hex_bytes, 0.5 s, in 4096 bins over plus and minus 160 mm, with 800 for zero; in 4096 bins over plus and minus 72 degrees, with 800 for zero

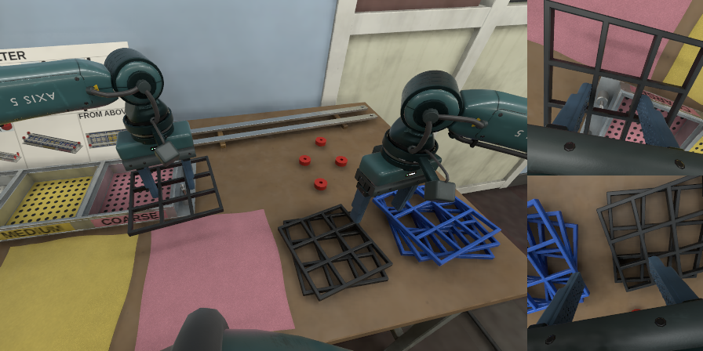R 206 360 298, 0 100 0, -95 0 -32, 79. L -173 347 342, 1 100 0, -95 1 -32, 56. Base. Head -12 43. Camera 462, 0 68 73, 100 0 0

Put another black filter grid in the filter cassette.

7D5A878B08058007B04F2546C317F67FE8028AC95A800800800800800
